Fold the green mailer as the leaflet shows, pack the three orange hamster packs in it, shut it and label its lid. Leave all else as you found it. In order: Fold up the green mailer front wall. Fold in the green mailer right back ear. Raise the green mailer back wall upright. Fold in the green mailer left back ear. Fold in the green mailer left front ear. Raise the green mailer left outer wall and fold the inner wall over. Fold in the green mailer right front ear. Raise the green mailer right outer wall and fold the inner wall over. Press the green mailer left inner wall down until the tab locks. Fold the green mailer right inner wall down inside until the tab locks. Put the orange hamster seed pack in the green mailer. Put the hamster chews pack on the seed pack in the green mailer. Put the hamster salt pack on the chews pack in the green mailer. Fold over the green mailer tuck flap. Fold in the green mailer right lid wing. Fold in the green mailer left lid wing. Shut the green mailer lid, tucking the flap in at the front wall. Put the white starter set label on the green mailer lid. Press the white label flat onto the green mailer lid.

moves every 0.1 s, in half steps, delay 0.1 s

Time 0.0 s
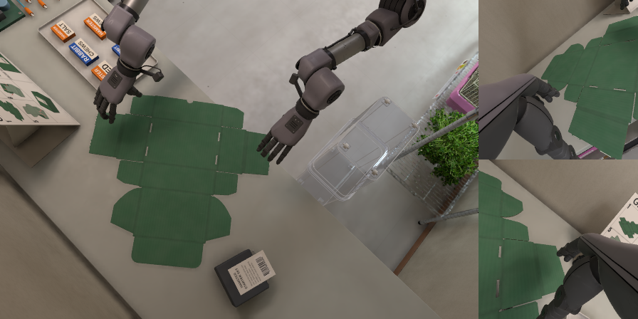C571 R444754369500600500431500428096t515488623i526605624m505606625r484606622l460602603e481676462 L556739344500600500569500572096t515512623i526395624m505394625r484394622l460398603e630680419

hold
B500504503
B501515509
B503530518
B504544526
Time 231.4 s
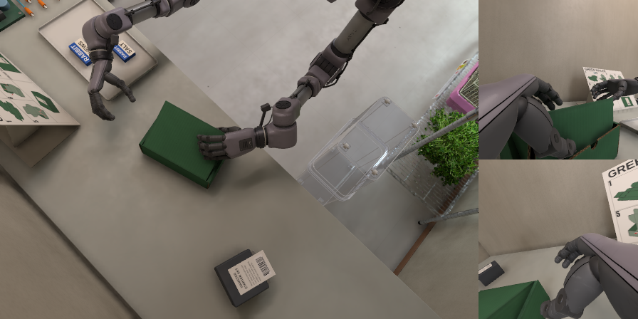C571 R444745364565549442438489422068t515505624i524588625m505589625r486588622l464587610e486736467 L508748347422556529559551562062t515492624i524416625m505416625r485411621l463409608e604751414

L498504499533500482500t500498500l500499500
L498506499536500482500
L498508496531500485500
L496508495524500488500t500499500i500499500l500501500
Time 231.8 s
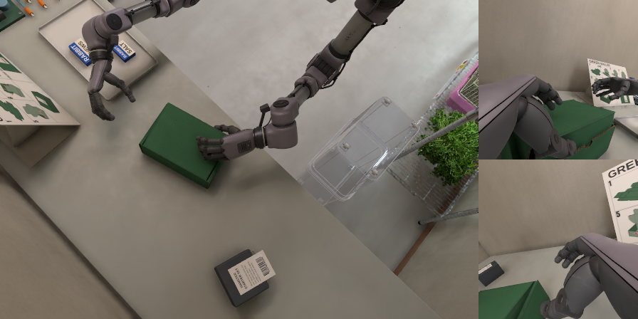C571 R444745364565549441438489422068t515505624i524588625m505589625r486588622l464587610e486736467 L508748347428557540564531571063t515493624i524415626m505415625r486412621l462408608e601750411

L498510496517500490500t499500500i500498500m500498500
L498508499511500496500t499502500i500498500m500497500l501504501
L500508500t500502500
hold
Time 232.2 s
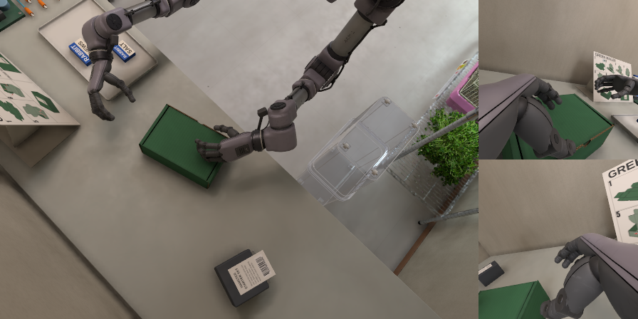C571 R444745364565549441438489422068t515505624i524588625m505589625r486588622l464587610e486736467 L508749347432556547565518574065t515493624i524413626m505413625r486412621l463410609e599749409

Ll500502501
L500500503500500500500
Ll500501500
Ll500500499
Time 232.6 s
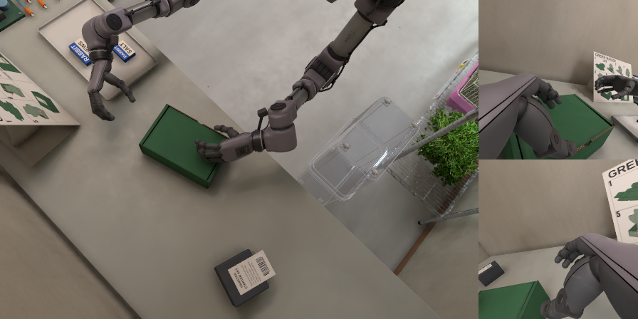C571 R444745364565549441438489422068t515505624i524588625m505589625r486588622l464587610e486736467 L508749346432556546565519573067t515494624i524413626m505412625r486412621l463412609e599749409

hold
Ll501502500
L500502500l500501500
L500504500503500500500l500502501
L502508501504500498500l500500501
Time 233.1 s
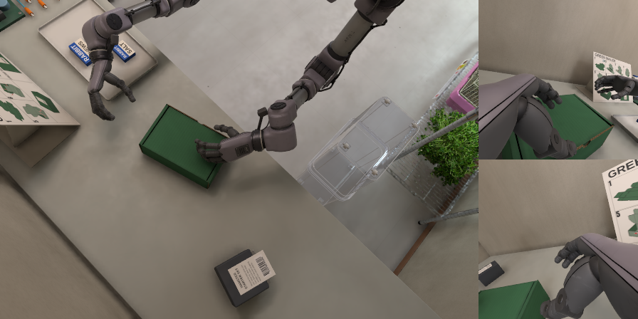C571 R444745364565549441438489422068t515505624i524588625m505589625r486588622l464587610e486736467 L508749347431556546565519574067t515494624i524413626m505412625r486412621l463412609e599749409

L502510501504500498500l500502501
L502510501504500498500l501503501
L502504501l500501500
L500496503
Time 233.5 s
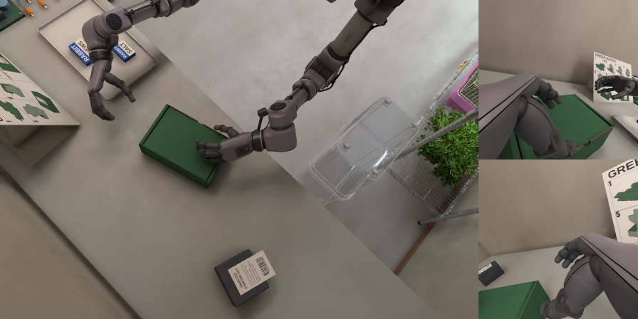C571 R444745364565549441438489422068t515505624i524588625m505589625r486588622l464587610e486736467 L508749346431556547565518574067t515494624i524413626m505412625r486412621l464413610e599749408

L500484503
L502474501l500499500
L500478500
hold
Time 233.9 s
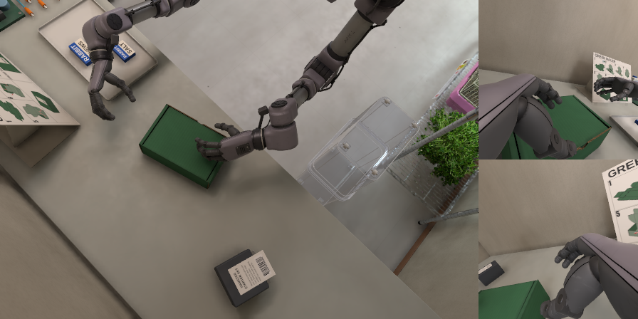C571 R444745364565549442438489422068t515505624i524588625m505589625r486588622l464587610e486736467 L508746347432556547565517574067t515494624i524413626m505412625r486412621l464413610e598749408

L500498500
hold
hold
hold
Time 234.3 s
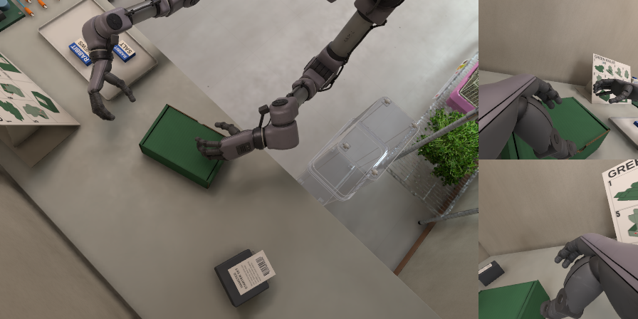C571 R444745364565549441438489422068t515505624i524588625m505589625r486588622l464587610e486736467 L508745347432556548565517574067t515494624i524413626m505412625r486412621l463412609e598749408

R502496501497488510500t500503500i500497500m500497500r500497500l500499500 L516480492t500498500i500501500m500502500r500503500l500502500
R505494504495476521500t500507500i499494500m500494500r501494500l501496500 L535462483t500494500i500505500m500506500r501506500l501505500
R506490502490466530500t500510500i499491500m500491500r501491500l501494499 L555464463497500500500t500491500i499508500m500509500r501509500l502508500
R509488504488460536500t500511500i499490500m500490500r501490500l501495498 L565478449493502502500t500489500i499510500m500511500r501510500l502509500
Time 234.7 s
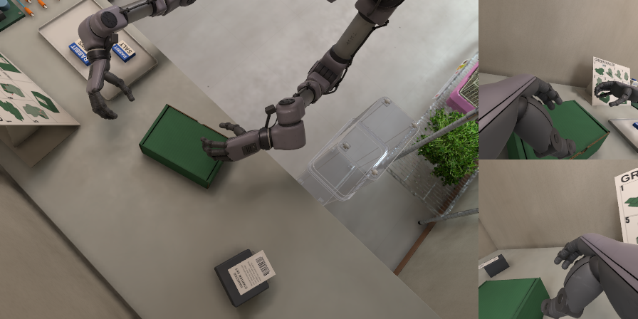C571 R444745365566554448449481416059t515510624i524584625m505584625r486584622l465581611e484735466 L513740344432556547565517574059t515490624i524416626m505416625r486416621l464417610e601749404

R508486506489456539500t500511500i499490500m500489500r501490500l501496498 L571490441482508504500t500489500i499511500m500511500r501511500l502509500
R508488506489456539500t500510500i499489500m500489500r501490500l501495499 L570498440472512504500t500490500i499511500m500511500r501511500l502510500
R508486506487456540500t500509500i499489500m500489500r501489500l501493500 L566500442462514507500t500496500i499506500m500505500r500504500l501503500
R511486506487456540500t500504500i500495500m500496500r500495500 L562502446454516508500t500497500i500504500m500504500r500504500l501503500
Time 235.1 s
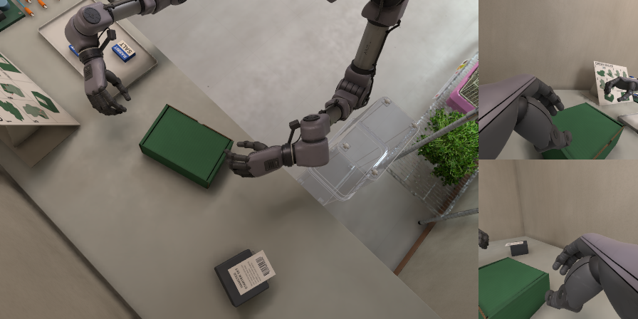C571 R446742367563569463487463408032t515523624i523570625m505570625r487571622l466575609e478728461 L528738331433561542569530566033t515478625i523430626m505430625r487430621l467429610e622745389

R512488507489456539500t500503500i500496500m500496500r500496500l501495500 L559502451450516510500t500499500i500503500m500501500r500502500l500502500
R511488508489456539500t500499500i500499500m500501500l501495500 L552502457450518510500t500493498i500505498m500503499
R511488508489454542500t501506499i500496499m500498500 L546504462450518510500t500498500i500500499m500501500
R512488507489454542500t500501500i500499500l500499500 L542504464448518509500i500498500
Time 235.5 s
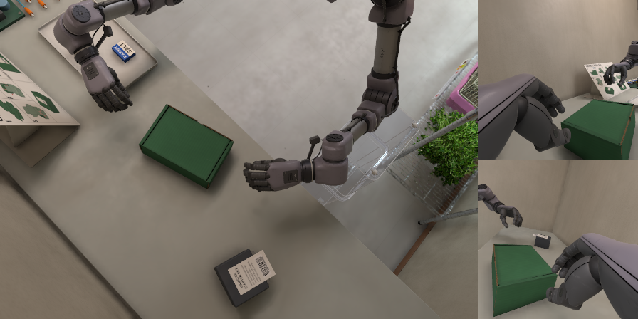C571 R448740369550583475529457415025t515526624i522565625m505566625r488565622l468568609e475721454 L540739321433569526573555540025t515473624i522435625m505433625r487432621l467431610e640736379

R512488507489456539500t500502500i500499500m500499500l500499500 L538504466451518509500m500499500
R511488508490458537500t501507498i500496499m500498499 L535506469451518509500
R510490507491464533500t500501500i500500499m500500501 L531506475457514508500
R508494506494472525500t500499501i500502501m500500501 L523506482468512506500
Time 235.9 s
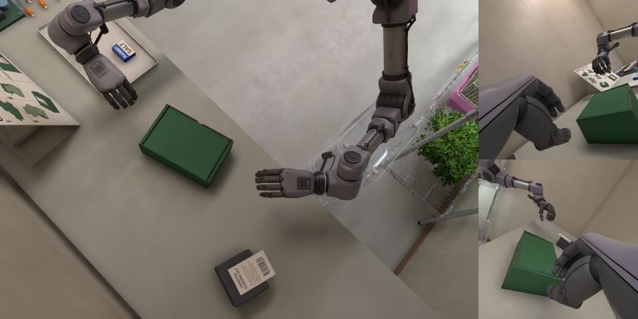C571 R450738370531593480566464433016t516532623i522562625m505564625r488565622l468566609e475716448 L548740313431571509572569508028t515475625i522432625m505432625r487432621l467431610e647729373

R505496504498484513500i500503501 L512504491483506502500
R500498500499494504500 L502500497494502501500
R499500502t500499500
hold
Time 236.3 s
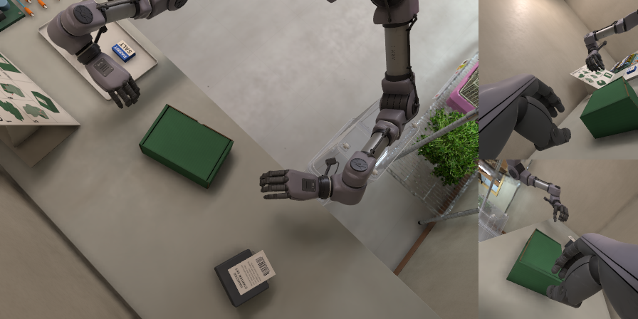C571 R450738371524595481575469442020t515529625i522564625m505565626r488565622l468566609e476714445 L551740311429571504570571497028t515475625i522432625m505432625r487432621l467431610e649727371

hold
B500505498
B500514493
B500525488
B501535484
